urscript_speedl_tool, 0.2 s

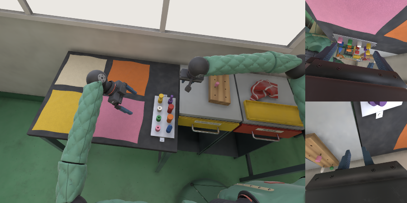R 247 735 574, 4 94 34, -99 0 12, 35. L -49 746 434, 70 70 -9, 13 0 99, 110. Base. Camera 1709, 6 86 51, 100 -7 0

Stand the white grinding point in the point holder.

speedl(in_tool([-0.105, -0.173, 0.037, 0.00, 0.00, 0.00]), a=5) # right
rq_move(175) # right
speedl(in_tool([0.000, 0.000, 0.000, 0.00, 0.00, 0.00]), a=5) # left
rq_move(0) # left
set_base([0.000, 0.000, 0.00])
